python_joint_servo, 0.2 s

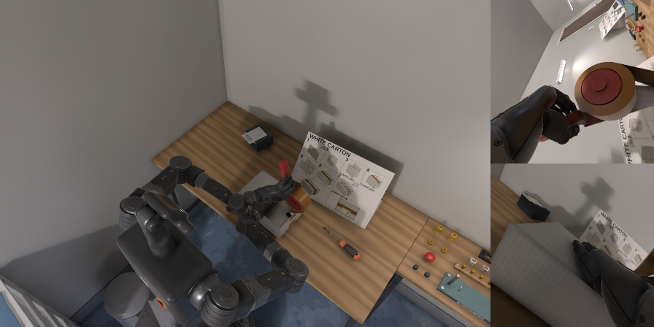R joints 59 14 -94 94 -5 -71 90, 514 53 849, 42 7 -90, 89 15 43, 29, tips 54 104 74, 27 143 97, 4 153 102, -18 145 98, -40 123 85. L joints 67 26 -87 109 -43 -52 35, 548 -45 1108, 100 3 0, -3 90 -44, 17, tips 9 -27 124, 22 -58 124, 4 -60 123, -13 -61 122, -28 -62 109. Torso joints 329. Base. Camera -134 -522 2273, 42 45 -78, 70 -71 -3
right.servo_j([1.031, 0.248, -1.635, 1.635, -0.096, -1.246, 1.577])
right.gripper.move(0.029)
right.move_thumb(0.054, 0.104, 0.074)
right.move_index(0.027, 0.143, 0.097)
right.move_middle(0.004, 0.153, 0.102)
right.move_ring(-0.018, 0.145, 0.098)
right.move_little(-0.040, 0.123, 0.085)
left.servo_j([1.169, 0.449, -1.523, 1.899, -0.749, -0.908, 0.603])
left.gripper.move(0.017)
left.move_thumb(0.009, -0.027, 0.124)
left.move_index(0.022, -0.058, 0.124)
left.move_middle(0.004, -0.060, 0.123)
left.move_ring(-0.013, -0.061, 0.122)
left.move_little(-0.028, -0.062, 0.109)
torso.move(0.329)
base.move(0.000, 0.000, 0.000)

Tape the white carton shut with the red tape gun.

right.servo_j([1.031, 0.247, -1.633, 1.625, -0.059, -1.240, 1.564])
right.gripper.move(0.014)
right.move_thumb(0.052, 0.104, 0.075)
right.move_index(0.026, 0.141, 0.100)
right.move_middle(0.004, 0.147, 0.108)
right.move_ring(-0.018, 0.143, 0.100)
left.servo_j([1.165, 0.455, -1.518, 1.901, -0.754, -0.905, 0.613])
left.gripper.move(0.001)
left.move_thumb(0.010, -0.057, 0.113)
left.move_index(0.021, -0.050, 0.122)
left.move_middle(0.004, -0.058, 0.122)
left.move_ring(-0.012, -0.054, 0.120)
left.move_little(-0.028, -0.058, 0.108)
